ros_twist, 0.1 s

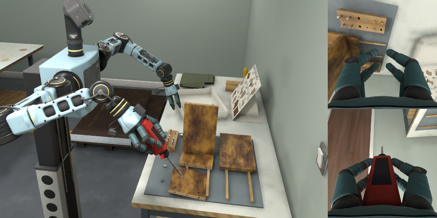R 462 -439 510, 74 -6 -67, 9 100 0, 35, tips 19 -26 129, 19 25 130, -19 25 130, -19 -25 130. L 436 437 217, 32 4 -94, -13 99 0, 16, tips 18 16 131, 19 -16 131, -19 -16 131, -19 16 131. Base. Camera 596 -1281 1044, -12 89 -44, 99 14 1

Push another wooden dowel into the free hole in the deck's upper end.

right_twist: {linear: {x: 0.000, y: 0.000, z: 0.000}, angular: {x: 0.00, y: 0.00, z: 0.00}}
right_gripper: {position: 0.020}
right_thumb: {thumb_x: 0.000, thumb_y: 0.000, thumb_z: 0.000}
right_index: {index_x: 0.000, index_y: 0.000, index_z: 0.000}
right_middle: {middle_x: 0.000, middle_y: 0.000, middle_z: 0.000}
right_ring: {ring_x: 0.000, ring_y: 0.000, ring_z: 0.000}
left_twist: {linear: {x: -0.021, y: -0.003, z: -0.230}, angular: {x: 0.03, y: -0.11, z: 0.12}}
left_gripper: {position: 0.015}
left_thumb: {thumb_x: 0.000, thumb_y: 0.000, thumb_z: 0.000}
left_index: {index_x: 0.000, index_y: 0.000, index_z: 0.000}
left_middle: {middle_x: 0.000, middle_y: 0.000, middle_z: 0.000}
left_ring: {ring_x: 0.000, ring_y: 0.000, ring_z: 0.000}
cmd_vel: {linear: {x: 0.000, y: 0.000}, angular: {z: 0.00}}
